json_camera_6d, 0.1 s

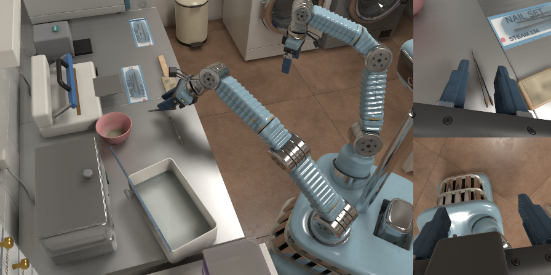R 322 -288 1537, -2 65 76, 48 -66 58, 94. L -140 -119 1337, -73 29 61, 24 -73 64, 36. Camera 1891, 2 -65 -76
{"right": {"position": [0.322, -0.288, 1.537], "rotation": [-0.877, -0.375, 0.300, 0.480, -0.658, 0.581], "gripper": 0.094}, "left": {"position": [-0.140, -0.119, 1.337], "rotation": [-0.636, -0.614, -0.468, 0.238, -0.733, 0.638], "gripper": 0.036}}

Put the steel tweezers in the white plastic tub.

{"right": {"position": [0.322, -0.288, 1.537], "rotation": [-0.877, -0.375, 0.299, 0.479, -0.658, 0.581], "gripper": 0.094}, "left": {"position": [-0.144, -0.117, 1.341], "rotation": [-0.637, -0.612, -0.468, 0.235, -0.733, 0.638], "gripper": 0.036}}
